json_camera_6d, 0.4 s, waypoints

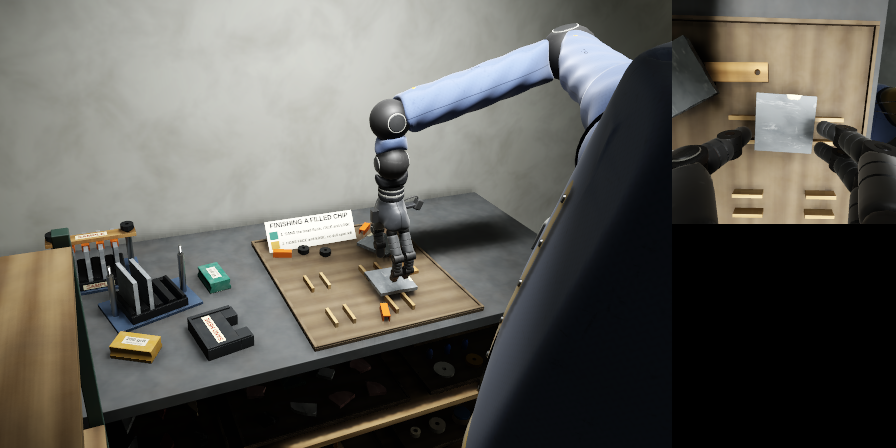R 132 91 1393, 3 87 49, 37 45 -81, 84, tips 0 -54 177, 15 52 178, -15 52 178. Camera 1654, 5 -88 -46
{"arm": {"position": [0.132, 0.091, 1.393], "rotation": [0.930, -0.207, 0.304, 0.366, 0.451, -0.814], "gripper": 0.084, "thumb": [0.000, -0.054, 0.177], "index": [0.015, 0.052, 0.178], "middle": [-0.015, 0.052, 0.178]}}

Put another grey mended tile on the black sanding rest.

{"arm": {"position": [0.138, 0.120, 1.411], "rotation": [0.934, -0.114, 0.338, 0.352, 0.452, -0.820], "gripper": 0.083, "thumb": [0.000, -0.054, 0.177], "index": [0.015, 0.052, 0.178], "middle": [-0.015, 0.053, 0.178]}}
